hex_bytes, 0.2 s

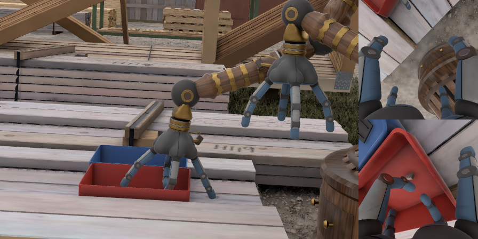R -6 542 1629, -14 99 -3, 11 -2 -99, 25, tips 0 -24 162, 133 0 169, 0 21 162, -122 0 174. L 301 309 1528, 0 100 0, 2 0 100, 195, tips 0 110 179, 110 0 179, 0 -110 179, -110 0 179. Camera 702, 1 20 98, 100 -5 0

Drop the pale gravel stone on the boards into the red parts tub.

800800800800800800C938007D180A8408007CD80083280D7818007AD800800800800800800000800800800800800800800800800800800800
